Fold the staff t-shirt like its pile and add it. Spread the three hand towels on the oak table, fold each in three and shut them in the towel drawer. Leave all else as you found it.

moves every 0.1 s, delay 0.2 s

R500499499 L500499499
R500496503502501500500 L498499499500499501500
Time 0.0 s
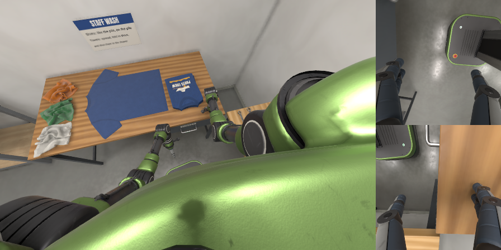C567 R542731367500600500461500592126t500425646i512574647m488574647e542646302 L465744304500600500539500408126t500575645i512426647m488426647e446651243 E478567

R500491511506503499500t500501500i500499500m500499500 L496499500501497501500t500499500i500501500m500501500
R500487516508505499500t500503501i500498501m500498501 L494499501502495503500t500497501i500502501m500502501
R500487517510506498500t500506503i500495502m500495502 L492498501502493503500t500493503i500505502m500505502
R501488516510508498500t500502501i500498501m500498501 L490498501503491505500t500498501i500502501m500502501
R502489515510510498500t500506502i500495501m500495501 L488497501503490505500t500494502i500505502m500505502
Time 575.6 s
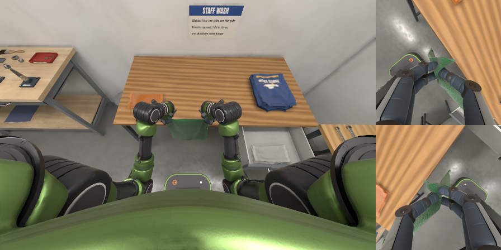C563 R523650337500598521568515428000t500492642i512508645m488509645e553654250 L473650336500598521567485573000t500508643i512492645m488492645e445654249 E500563

R500537499497502501500 L500537500497498499500
R500537501497502501500 L500537501497498499500
R500537501497503500500 L500537501497498500500
R500537502497503500500 L500537501497497500500
R500536502497503500500 L500536502497497500500
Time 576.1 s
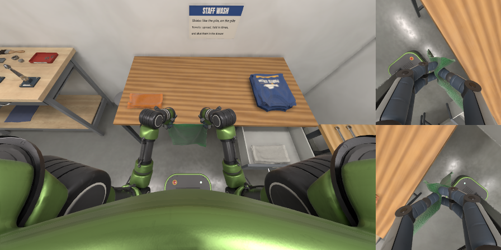C563 R523665337500599516566512426000t500493642i512508645m488509645e555654243 L473665336500599517565487575000t500508643i512492645m488492645e443654241 E500563

R500535503497503501500 L500535504497497499500
R500534507497503501500 L500534508497497499500
R500534512497504501500 L500534512497496499500
R500533518497504500500 L500533518497496500500
R501530523497505500500 L500530523497495500500
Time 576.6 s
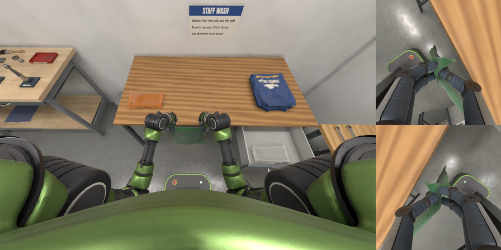C563 R523680339500599511563509423000t500493642i512508645m488509645e556654240 L473680338500599512561491578000t500508643i512492645m488492645e442654238 E500563

R501525526497505500500 L500525526497495500500
R500519528497505501500 L500519528497495499500
R500515530498505501500 L500514530497495499500
R500511533498505500500 L500511533498495500500
R500509536498505500500 L500508536498495500500
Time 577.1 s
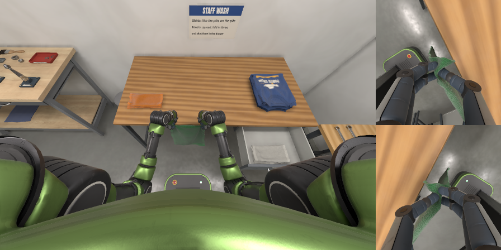C563 R523691349500600506557505418000t500493642i512508645m488509645e554654247 L472691348500600507556494583000t500508643i512492645m488492645e444654246 E500563

R500507537498505500500 L500507537498494500500
R500505537498505500500 L500505538498494500500
R500504537498505500500 L500504537498495500500
R500503537498505500500 L500503537499496500500
R501502537499504500500 L500502536499497500500
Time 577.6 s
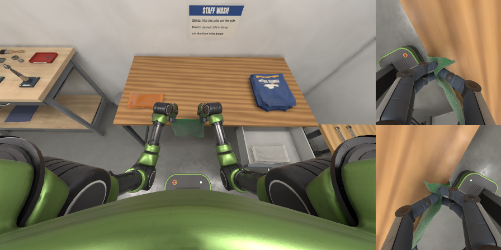C563 R523695364500600502551502414000t500493642i512508645m488509645e551653262 L472695363500600503549498587000t500508643i512492645m488492645e447653261 E500563

R501501536500504500500 L499501536500497500500
R501501535500503500500 L499501535500497500500
R500501534500503500500 L500501534500497500500
R500501532500503500500 L500500532500497500500
R500500530 L500500530500497500500
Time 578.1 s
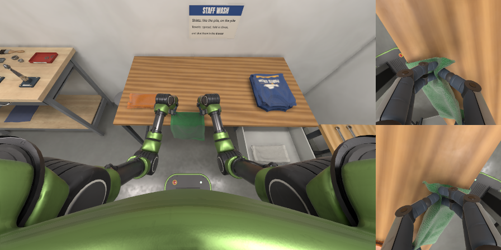C563 R523697379500600500546500411000t500493642i512508645m488509645e548649277 L472696379500600501545499589000t500508643i512492645m488492645e449649276 E500563

R500500527500502500500 L500500527
R500499524500502500500 L500500524500498500500
R500499522 L500499522500498500500
R500499519501502500500 L500499519
R500499517 L500499517500498500500
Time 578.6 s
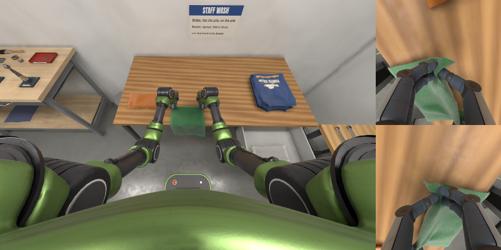C563 R523697391500600500543500410000t500493642i512508645m488509645e546643289 L472697391500600500542500591000t500508643i512492645m488492645e451643288 E500563

R500500513500502500500 L500499513
R500499511 L500498511
L500499506
R500498503 L500499503
hold
